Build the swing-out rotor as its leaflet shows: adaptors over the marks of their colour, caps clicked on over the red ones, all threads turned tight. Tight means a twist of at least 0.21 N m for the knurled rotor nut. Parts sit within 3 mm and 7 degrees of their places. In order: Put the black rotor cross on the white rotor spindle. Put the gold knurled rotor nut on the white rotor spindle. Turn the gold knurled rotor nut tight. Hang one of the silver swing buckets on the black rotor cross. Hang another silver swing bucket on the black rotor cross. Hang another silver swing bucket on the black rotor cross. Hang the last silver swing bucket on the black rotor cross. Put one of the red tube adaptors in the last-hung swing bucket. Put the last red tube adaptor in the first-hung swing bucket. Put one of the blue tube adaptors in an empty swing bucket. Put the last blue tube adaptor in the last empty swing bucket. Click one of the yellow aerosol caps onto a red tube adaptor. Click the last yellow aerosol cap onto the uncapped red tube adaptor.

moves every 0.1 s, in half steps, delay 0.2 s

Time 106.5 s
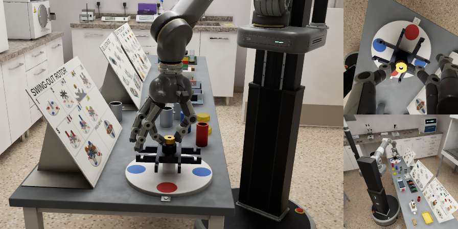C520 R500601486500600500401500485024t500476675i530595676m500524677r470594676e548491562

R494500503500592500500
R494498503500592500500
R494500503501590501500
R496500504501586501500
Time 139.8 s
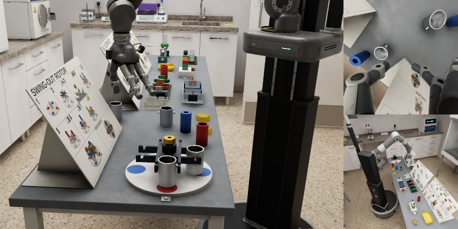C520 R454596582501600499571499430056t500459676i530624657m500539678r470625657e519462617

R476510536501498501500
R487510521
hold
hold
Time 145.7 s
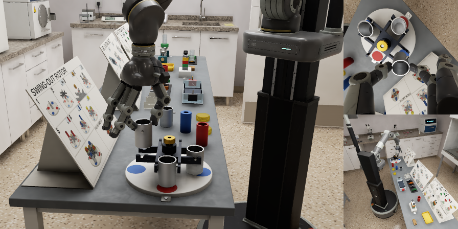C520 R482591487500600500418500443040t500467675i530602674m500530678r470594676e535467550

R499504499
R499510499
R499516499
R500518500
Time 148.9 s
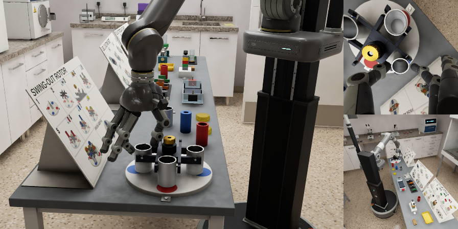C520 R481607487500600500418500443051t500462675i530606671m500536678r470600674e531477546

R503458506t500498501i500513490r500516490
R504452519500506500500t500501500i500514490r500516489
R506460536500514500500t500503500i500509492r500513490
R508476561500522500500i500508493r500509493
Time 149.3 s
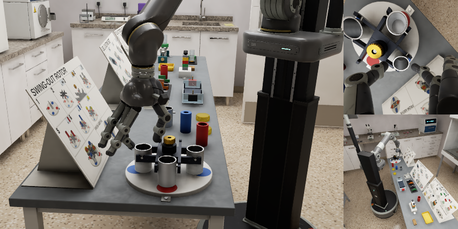C520 R482601488500600500417500444059t500456676i530615665m500538678r470612667e532471549

R510488584500530500500r500506495
R515496601500536500500
R517500612501540499500i500501499
R519500617501542499500r500501499
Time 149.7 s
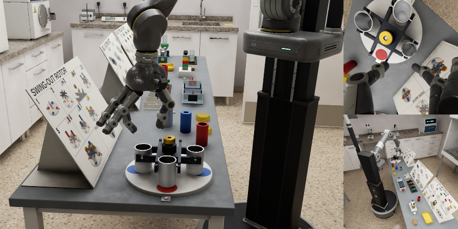C520 R484597503499600500408499461058t500458676i530624658m500539678r470623658e536460557

R518500620500542500500
R518500620501542499500
R518500620500542497500
R517500618501542499500
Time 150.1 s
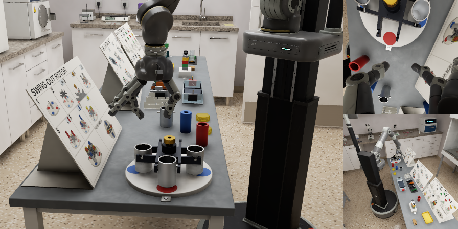C520 R488597529499600500400499493058t500458676i530624657m500539678r470624657e539450568

R517500618501542499500
R520500615501542499500
R517500615501542499500
R516500605500538500500
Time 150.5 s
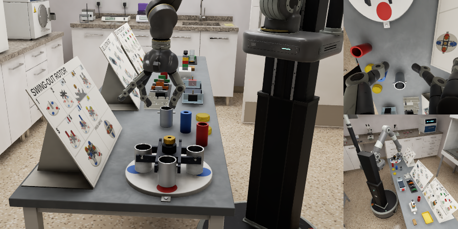C520 R492597555500600500403500526058t500458676i530624657m500539678r470624657e541444578

R514502588500532500500
R509504565501524499500
R506510541501514499500
R503510521501508499500
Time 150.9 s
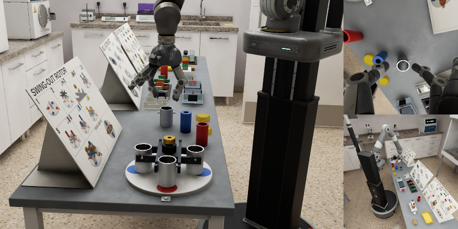C520 R495597577500600500414500551058t500458676i530624657m500539678r470624657e542441586

hold
hold
hold
R500500500
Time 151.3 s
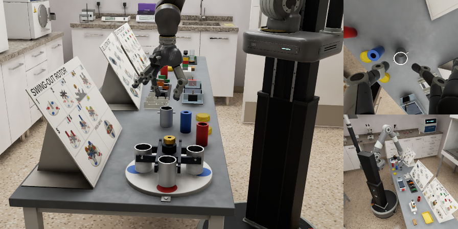C520 R496598581500600500417500556058t500458676i530624657m500539678r470624657e541441587

R500502500
R500506500
R500514500
R499522501
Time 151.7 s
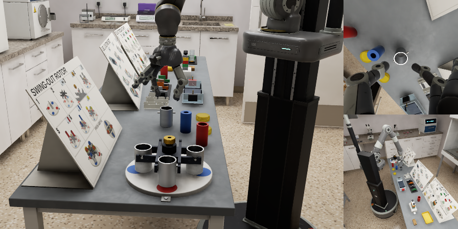C520 R496599581500600500417500555058t500458676i530624657m500539678r470624657e540442587

R499530501
R500538500
R501540499
R500534500
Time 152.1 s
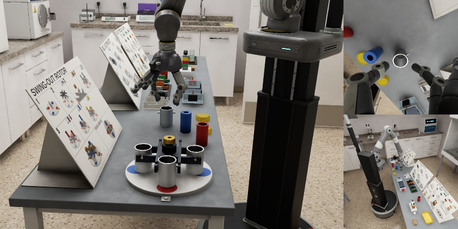C520 R496606581501600501417500555058t500458676i530624657m500539678r470624657e535446586

R500524500t500505500m500495500
R500516500
R500508500t500505500m500495500
Rt500505500m500495500
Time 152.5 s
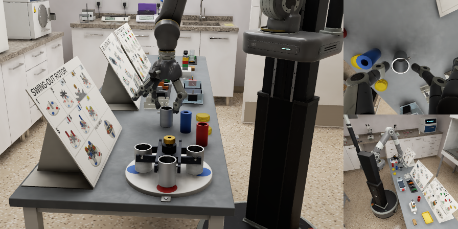C520 R496612581501600501417500555051t500461676i530624657m500536678r470624657e531450585

R500500500t500505500m500495500
Rt500506500m500495500
Rt500506499i500499501m500491498r500499501
Rt500518494i500494505m500473490r500495504
Rt500529489i500493506m500457481r500493506
R500494500t500532487i500492506m500454477r500492506
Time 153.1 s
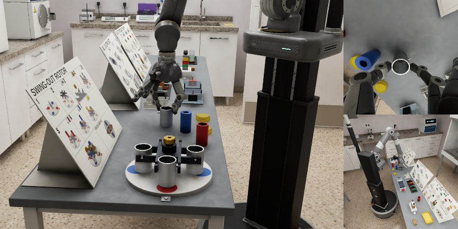C520 R496612581500600500417500555043t500466676i530624657m500532678r470624657e531450585

R500486500t500532487i500492506m500452477r500492506
R500468497i500492506r500492506
R500448492t500531488i500492505r500492505e537464507
R502434473i500492505r500492505e550458500
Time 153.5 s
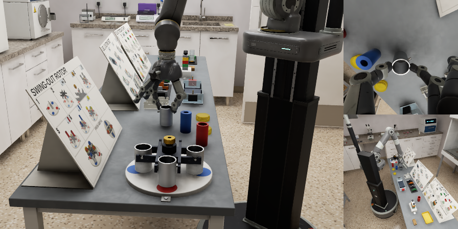C520 R496610581500600500417500556040t500468675i530614665m500531677r470614665e533448585

R503428451500502500500i500492505r500492505
R505438424i500492505r500492505
R506454398500502500500i500492504r500492504
R507474381500504500500i500494503r500492504
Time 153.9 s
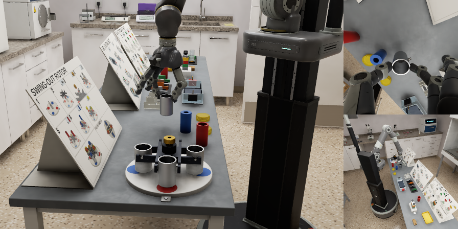C520 R496595573500600500417500556040t500468675i530604672m500531677r470605671e545440583

R506490374
R506498374500504500500i500496502r500496502
R506500374500504500500
R507500376500504500500
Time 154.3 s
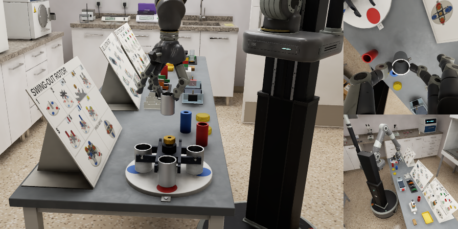C520 R498591547500600500419500558040t500468675i530597675m500531677r470596676e550441569

R507498376
R508498386499502501500
R506500404497504500500
R504500428
